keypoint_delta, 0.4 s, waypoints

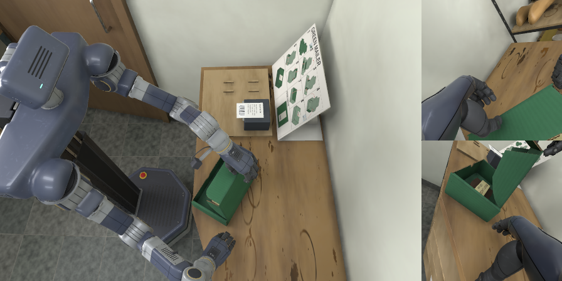R -69 1114 130, 3 100 5, 54 -6 84, 96, tips 15 -13 123, 21 106 124, 4 107 125, -13 107 121, -28 103 103. L 27 927 342, 7 100 -4, -85 8 52, 31, tips 15 -25 124, 21 -70 125, 4 -71 125, -12 -71 122, -27 -73 109. Base. Camera 2022, -7 89 46, 100 8 0

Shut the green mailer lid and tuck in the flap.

R500500500503499504498500496t500500500i500500500m500500500r500500500l500502499 L475517516482497511490504507t500503501i500499500m500500500r500500500l500500500 B500500500
